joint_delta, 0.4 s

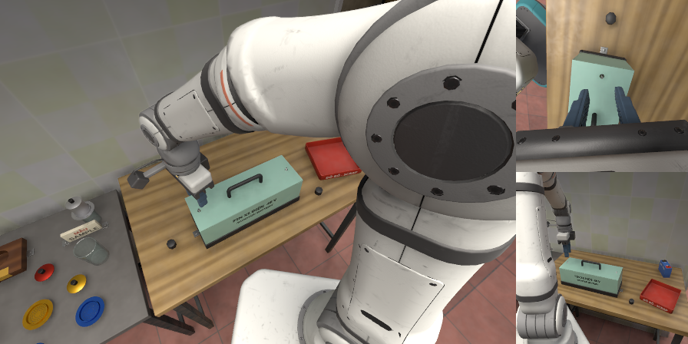R joints -58 8 120 0 52 -85, 273 346 927, 0 0 -100, 60 80 1, 35. Torso joints 387. Base. Head 8 53. Camera -3 161 1410, 60 9 -79, 14 -99 0

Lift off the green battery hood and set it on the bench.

R624443501500558479500 B500500500 E499500
